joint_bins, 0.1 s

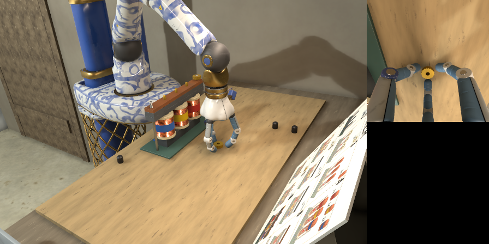R joints 26 40 24 96 -20 48 27, 547 -72 27, 0 0 -100, 94 -34 0, 37, tips 0 -26 146, 23 13 146, -23 13 146. Torso joints 532. Base. Camera 1045 -655 498, -66 60 -46, 70 71 -9

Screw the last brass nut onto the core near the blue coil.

128 128 128 128 128 128 128 53 128 129 128 127 127 128 130 127 128 128 128 128 128
